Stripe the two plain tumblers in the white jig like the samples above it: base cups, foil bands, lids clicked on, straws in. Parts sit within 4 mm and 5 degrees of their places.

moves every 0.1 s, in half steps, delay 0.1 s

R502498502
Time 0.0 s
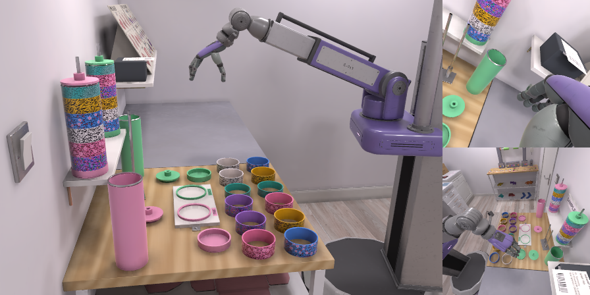C520 R488565608500600500401500510093t515490622i521603619m504605623r487605619l472601598e539524614

hold
Ri501500500r500493502l500498501
Ri502500500m501500500r500464501l501481507
Rm502500500r501442485l504457503
Rm502500500r503438464l509439482
Ri501500500r504460461l509451468
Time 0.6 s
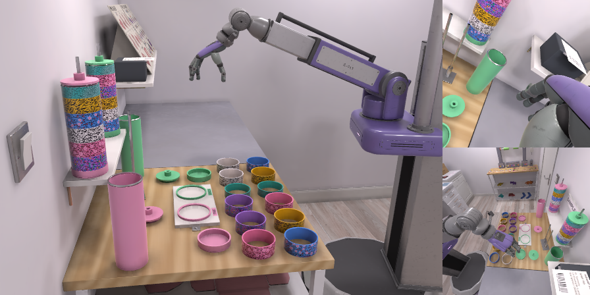C520 R488565608500600500401500510093t515490622i523603619m505605623r487572621l473582605e539524614

Rr503483471
Rr501496487l503492483
Rl502498494
R500510498r500500498
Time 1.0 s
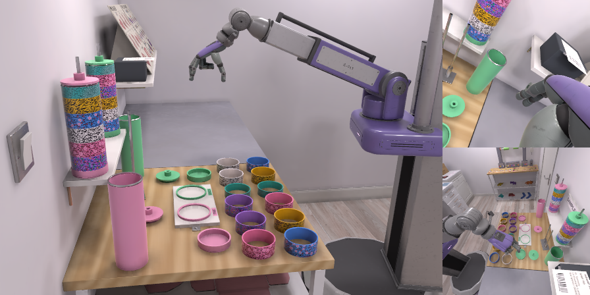C520 R488565608500600500401500510093t515490622i524603619m506605623r491532582l480534575e539524614

R499532492502500500500r500500498l501500498
R495562484504500500500l501500499
R492588477506502501500
R488604473508502499500
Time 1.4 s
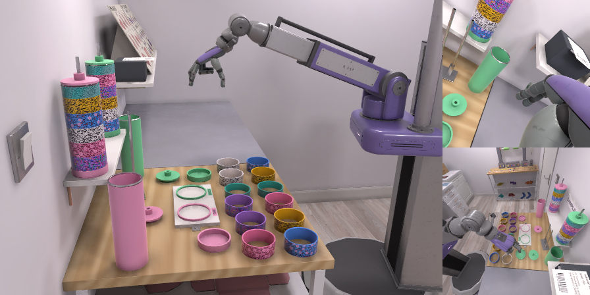C520 R487571606500600502401500510093t515490622i524603619m506605623r491532578l481532571e538530612

R489610469508502499500
R489610467508500501500
R489612467508500501500
R489612469508502499500
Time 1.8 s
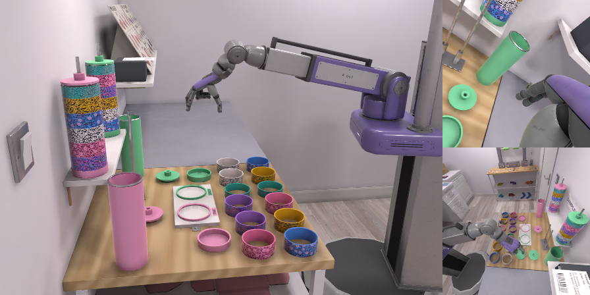C520 R485591601501600507401500512093t515490622i524603619m506605623r491532578l482532571e536548604

R489612469508502499500
R489610469508500501500
R489608469508500501500
R490592473506500501500
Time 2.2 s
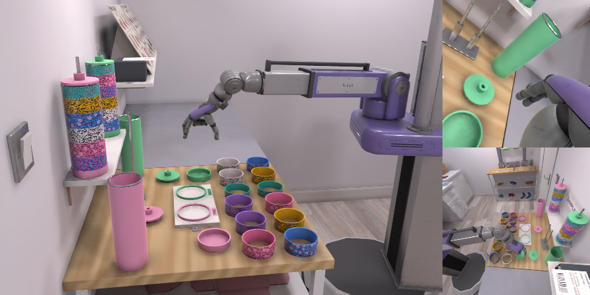C520 R482617594502599514401500512093t515490622i524603619m506605623r491532578l482532571e533568596

R494572479504502500500
R497542488
hold
hold
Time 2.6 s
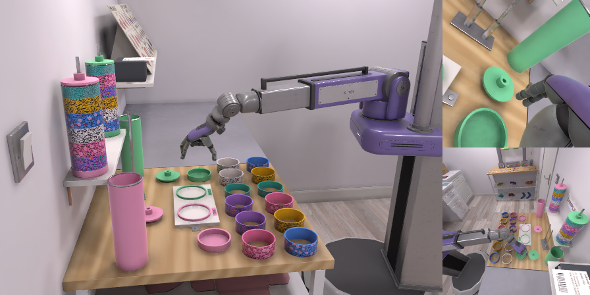C520 R480633589502599517401500513093t515490622i524603619m506605623r491532578l482532571e531582590

R502496502
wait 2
R504494504
hold
R502496502
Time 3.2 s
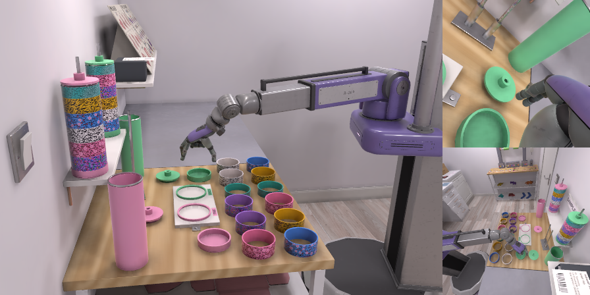C520 R480633589502599517401500513093t515490622i524603619m506605623r491532578l482532571e531582590

hold
hold
R502500502
R502514502
R502530502502498498500
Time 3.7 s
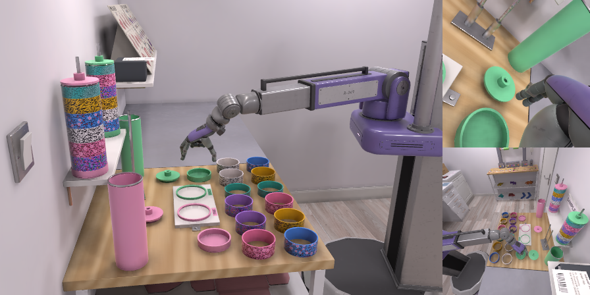C520 R480633589502599517401500513093t515490622i524603619m506605623r491532578l482532571e531582590

R504548500
R504558500
R502552500
R502540502
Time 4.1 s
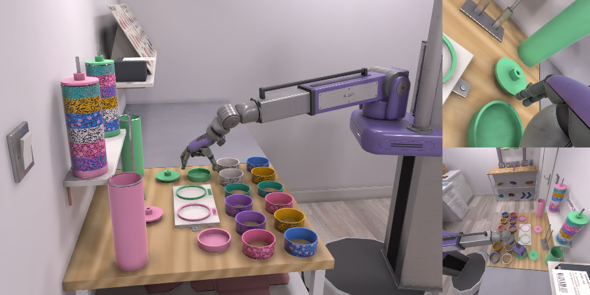C520 R480644589503598518401500512093t515490622i524603619m506605623r491532578l482532571e531589590

R502520502
hold
hold
Rt500502500i500499500m500498500
Rt500505500i500496501m500495500
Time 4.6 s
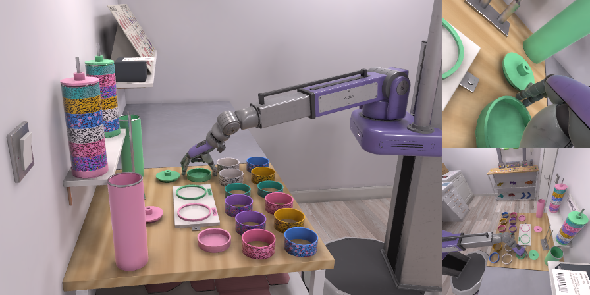C520 R480648589503598518401500512093t515490622i524603619m506605623r491532578l482532571e530594590

Rt500509500i500493502m500492500
Rt500510500i500491503m500490500
Rt500510500i500495501r500499499l501500499
Rt500517500i499492502m500491500r500499496l501499497
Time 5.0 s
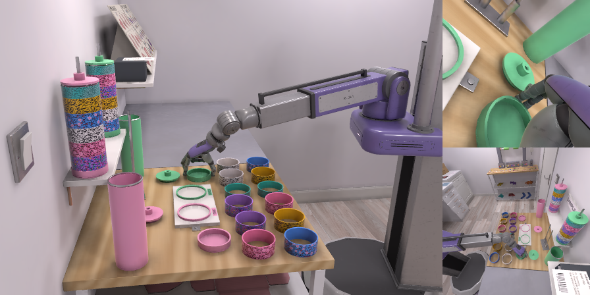C520 R480648589503598518401500512085t515497622i524598621m506597623r491532578l482532571e530594590

Rt501526499i499487502m500487500l502499496
Rt501526499i499486502m500486500r500499496l502499496
Rr500499496l502500496
Rr500499496l502499496
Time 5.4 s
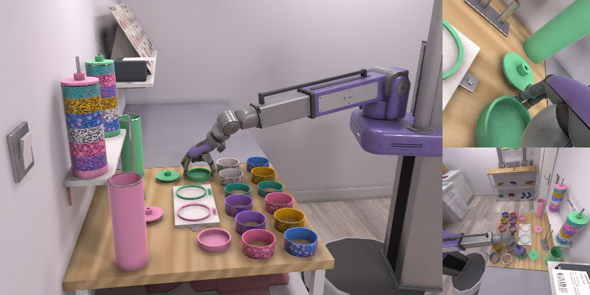C520 R480648589502598518401500512083t515499622i524597621m506596623r492531575l483531567e530594590

Rt501524499i499489502m500488500r500499496l501499496
Rt501520500i499491502m500490500r500499496l501499496
Rt501517500i499492502m500491500r500499496l501500497
Rt500515500i499492502m501492500r500499496l501500497
R502488502t501524499i499487502m501487500r500499496
R502474502t501525499r500500496
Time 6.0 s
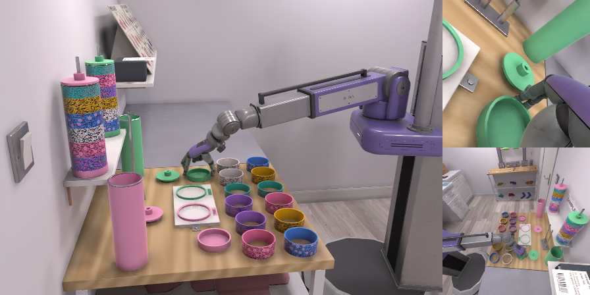C520 R480648589502598518401500512084t515499622i524598621m506597623r492529569l484530560e530594590

R501454492r500500496l500501499
R500440478t501526499m500487500
R496444453t500524499i498489502r500500497l500501499
R494464427t500520500i498491502m500489500r500500497
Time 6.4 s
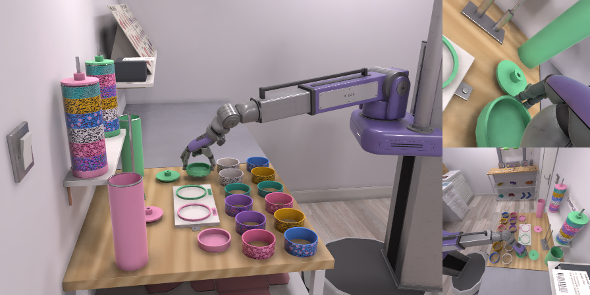C520 R480640587502598518401500512083t515499622i524597621m506596623r492529566l483531557e530587588

R492480407t500518500i499492502m500491500
R492488403t500520500i499490502m500489500
R490490403t501524499i499487502m501487500
R492490407t501525499
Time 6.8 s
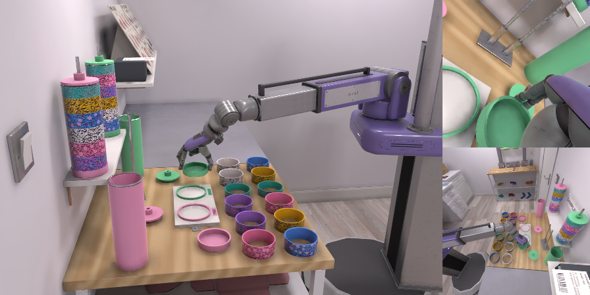C520 R478635570503598518401500512084t515499622i524598621m506597623r492529564l483531556e528583573

R493490421
R495492441t501526499m500486500
R499494464t501522500i498490502m500488500
R501496484t501519500i499491502m500490500
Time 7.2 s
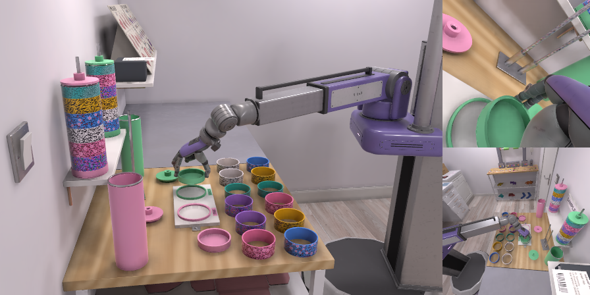C520 R477634554503598518401500512083t515499622i524597621m506596623r492529564l483531556e525582558

Rt500517500i499492502m500491500
Rt500520500i499490502m501490500
Rt501525499i498487502m501487500
R502500502t501526499
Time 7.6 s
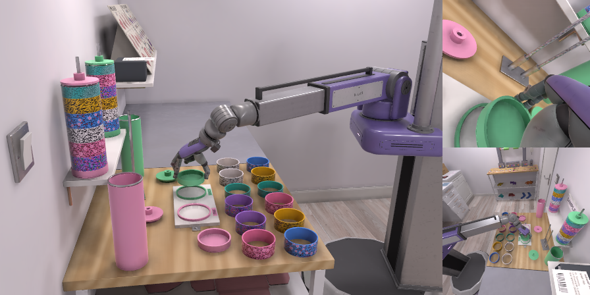C520 R477633551503598518401500512084t515499622i524598621m506597623r492529564l483531556e525582556

R502512502498502500500
R500528502
R500538502496500500500t501524499i499489502
R502540502t501521500i499491502m500489500
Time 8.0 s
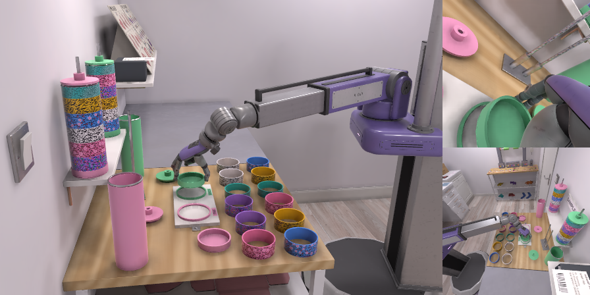C520 R476636551503598517401501513083t515499622i524597621m506596623r492529564l483531556e525584556

R502534502t501519500i499492502m500490500
R502524500t500514500i499494501m500493500
R502512500t500505500i500498500m500498500r500500499
Rt500499500i500499500m501500500r500500501
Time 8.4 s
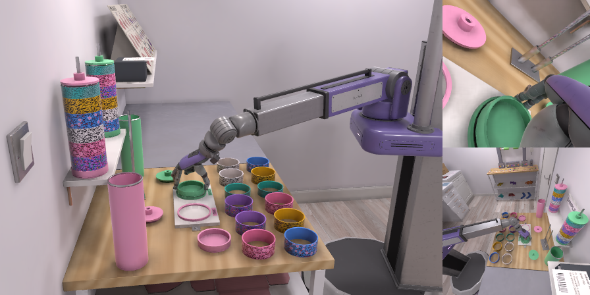C520 R476643551503599516401501513084t515499622i524598621m506597623r492529564l483531556e524591557

Ri500499500m501500500r499500500
Rt500499500i499500500m500501500r500500499
Rt500499500i499500500r500500499
Rt500497500m500503500
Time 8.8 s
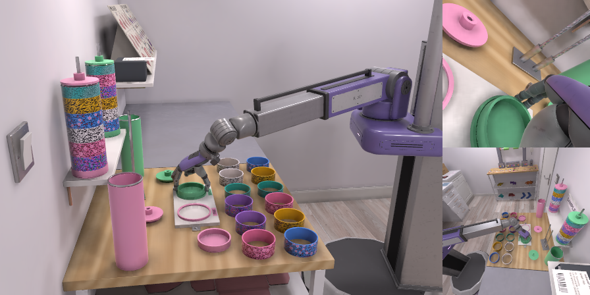C520 R476645551503599516401501513087t515497622i524599620m506598623r492529565l483531556e524591557

Rt500492500i500501500m500507500r500500503l500499503
Ri500503499m500506500r500499505l500500505
Rt500496500r499502509l499501510
Ri500503499r499502507l500501506
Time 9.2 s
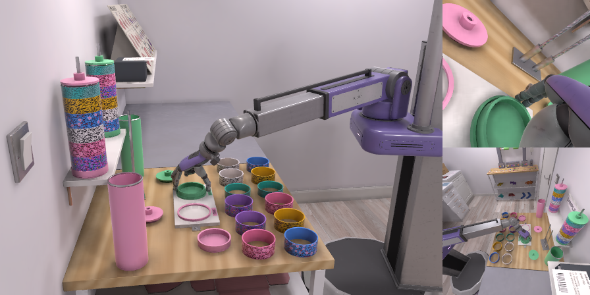C520 R476644551503599516401501513093t515490622i524601620m506604623r492528567l483530559e524591557

Rt500501500r499501504l500500506
Rr500501503l500500505
Rr500501503
hold
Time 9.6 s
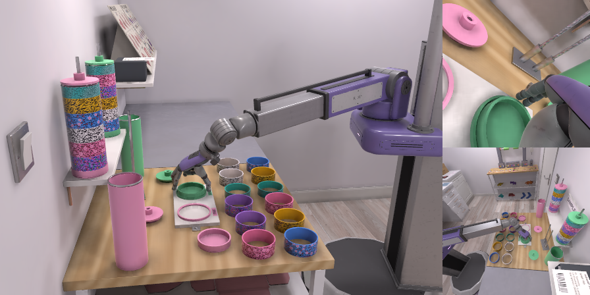C520 R476644551503599516401501513093t515490622i524604619m506605623r492530575l482531567e524591557

Rr500501502l500501502
R502486502
R502466500
R508454481500492500500l500501501
R519456447500480500500
